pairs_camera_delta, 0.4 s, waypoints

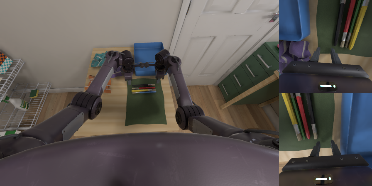R 128 -98 799, 0 49 87, -5 -87 49, 36. L -71 -89 795, 0 49 87, 5 87 -48, 36. Base. Camera 1439, 0 -49 -87

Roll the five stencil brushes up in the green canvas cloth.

R: position x=+1 y=+7 z=+12 rotation rx=+0.1 ry=-0.1 rz=+0.0 | L: position x=+0 y=+7 z=+12 rotation rx=+0.1 ry=+0.1 rz=-0.1 | base forward=+0 left=+0 turn_left=+0.0
